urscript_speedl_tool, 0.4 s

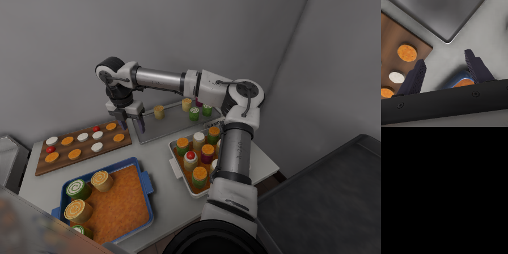R -220 412 404, 0 100 -1, 98 0 -21, 66. Base. Head 22 45. Camera 510, 0 71 71, 100 0 0

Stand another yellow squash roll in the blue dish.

speedl(in_tool([0.227, 0.030, 0.000, 0.00, 0.00, 0.00]), a=5)
rq_move(102)
set_base([0.000, 0.000, 0.000])
set_head([0.00, 0.00])
